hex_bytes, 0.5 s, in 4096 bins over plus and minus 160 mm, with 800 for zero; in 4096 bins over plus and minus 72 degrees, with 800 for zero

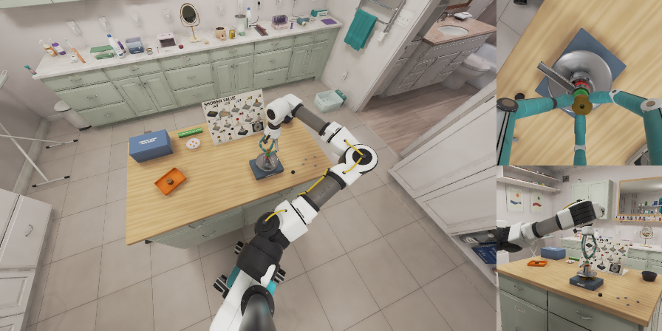R 118 761 566, 0 100 2, -48 -2 88, 22, tips 0 -14 199, 17 11 199, -15 10 199. Base. Head -59 58. Camera 1838, 0 85 52, 100 0 0

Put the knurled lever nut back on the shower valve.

7FC7FF852800800800F618008008007EE806800800800800800800800800800
